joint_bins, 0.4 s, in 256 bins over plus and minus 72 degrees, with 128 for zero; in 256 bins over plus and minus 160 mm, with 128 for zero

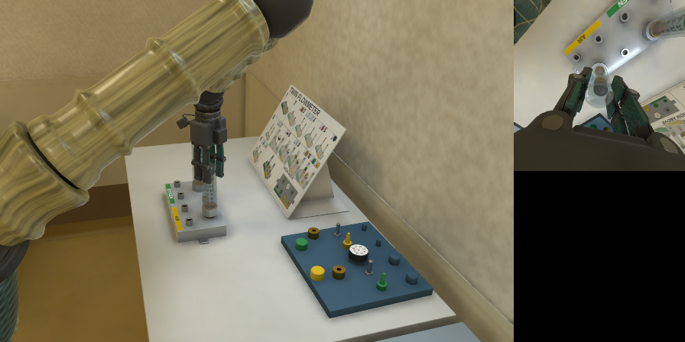R joints 125 21 45 106 -61 -56 -30, 708 -40 170, 0 0 -100, 100 3 0, 35. Torso joints 691. Base. Camera -102 -822 743, 71 54 -45, 62 -78 3

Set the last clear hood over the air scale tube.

131 124 122 128 133 134 162 68 128 128 128 128
